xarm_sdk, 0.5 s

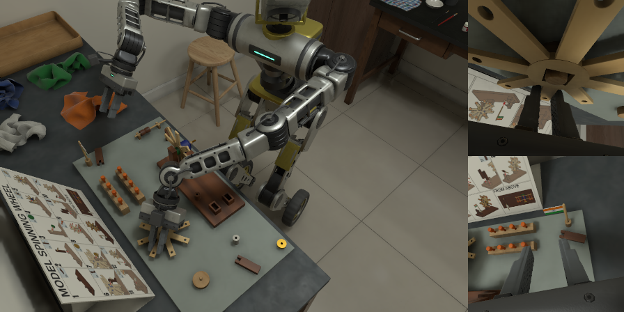R 531 -269 204, 65 0 -76, -12 -99 -10, 34. L 716 66 31, 64 19 -74, -29 96 0, 15. Base. Camera 944 473 938, -52 -36 -77, -59 81 2
right.set_servo_cartesian([531.3, -269.1, 204.4, -172.8, -39.6, -11.5])
right.set_gripper_position(262)
left.set_servo_cartesian([716.1, 65.8, 31.3, -179.9, 42.1, -163.2])
left.set_gripper_position(113)
base.move(0.0, 0.0, 0.0)

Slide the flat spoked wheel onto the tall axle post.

right.set_servo_cartesian([531.2, -269.1, 204.4, -172.8, -39.6, -11.5])
left.set_servo_cartesian([687.3, 86.7, 106.0, -158.5, 37.6, -135.0])
left.set_gripper_position(0)
